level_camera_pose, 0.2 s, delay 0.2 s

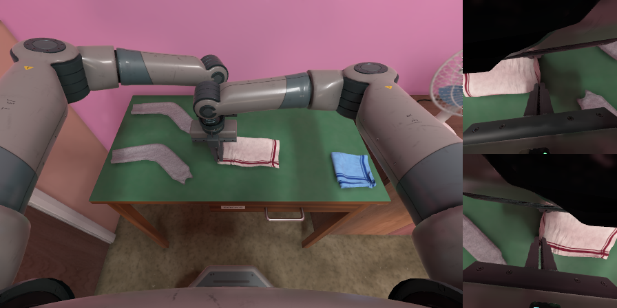R -43 590 406, 4 100 5, 100 -4 -3, 6. L -40 591 495, 4 100 -5, -100 4 2, 3. Base. Head 0 54. Camera 709, 0 82 58, 100 0 0
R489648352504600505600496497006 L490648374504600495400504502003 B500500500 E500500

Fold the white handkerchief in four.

R493638351502600506600498497001 L494638374502600494400502503000
